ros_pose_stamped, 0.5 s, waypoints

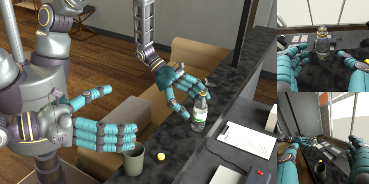R 626 -112 344, 56 83 -7, 82 -56 -12, 202, tips 0 -119 232, 37 116 235, 0 116 235, -37 116 235. L 702 370 116, 83 -5 -56, -7 -100 -1, 124, tips 0 77 232, 37 -75 235, 0 -75 235, -37 -75 235. Camera 1086 -665 874, -47 70 -54, 83 56 0
right_pose: {position: {x: 0.6257, y: -0.1120, z: 0.3440}, orientation: {x: -0.665, y: -0.303, z: -0.584, w: 0.355}}
right_gripper: {position: 0.2017}
right_thumb: {thumb_x: 0.0000, thumb_y: -0.1190, thumb_z: 0.2321}
right_index: {index_x: 0.0368, index_y: 0.1164, index_z: 0.2347}
right_middle: {middle_x: 0.0000, middle_y: 0.1164, middle_z: 0.2347}
right_ring: {ring_x: -0.0368, ring_y: 0.1164, ring_z: 0.2347}
left_pose: {position: {x: 0.7020, y: 0.3696, z: 0.1162}, orientation: {x: 0.882, y: -0.036, z: 0.470, w: 0.012}}
left_gripper: {position: 0.1243}
left_thumb: {thumb_x: 0.0000, thumb_y: 0.0774, thumb_z: 0.2321}
left_index: {index_x: 0.0368, index_y: -0.0752, index_z: 0.2350}
left_middle: {middle_x: 0.0000, middle_y: -0.0752, middle_z: 0.2348}
left_ring: {ring_x: -0.0368, ring_y: -0.0746, ring_z: 0.2347}

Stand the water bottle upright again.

right_pose: {position: {x: 0.6251, y: -0.1123, z: 0.3442}, orientation: {x: -0.665, y: -0.303, z: -0.584, w: 0.354}}
right_index: {index_x: 0.0368, index_y: 0.1163, index_z: 0.2347}
right_middle: {middle_x: 0.0000, middle_y: 0.1163, middle_z: 0.2347}
right_ring: {ring_x: -0.0368, ring_y: 0.1163, ring_z: 0.2347}
left_pose: {position: {x: 0.6250, y: 0.3740, z: 0.1863}, orientation: {x: 0.879, y: -0.058, z: 0.472, w: 0.029}}
left_gripper: {position: 0.1254}
left_thumb: {thumb_x: 0.0000, thumb_y: 0.0784, thumb_z: 0.2322}
left_index: {index_x: 0.0369, index_y: -0.0757, index_z: 0.2350}
left_middle: {middle_x: 0.0000, middle_y: -0.0756, middle_z: 0.2347}
left_ring: {ring_x: -0.0369, ring_y: -0.0755, ring_z: 0.2346}
